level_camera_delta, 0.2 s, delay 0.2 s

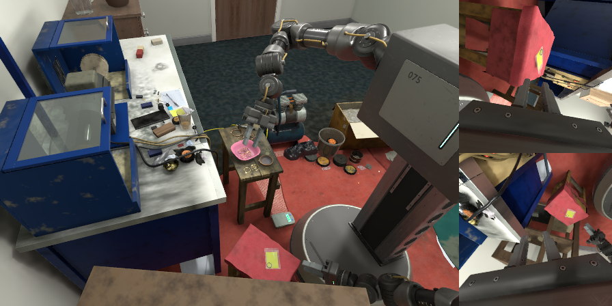R 79 674 709, -33 80 -51, 89 44 11, 31. L 297 1025 402, -79 37 49, -32 -93 19, 24. Camera 1456, 0 72 70, 100 0 0

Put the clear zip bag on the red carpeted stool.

R500500500500500500500 L515486490500500500500
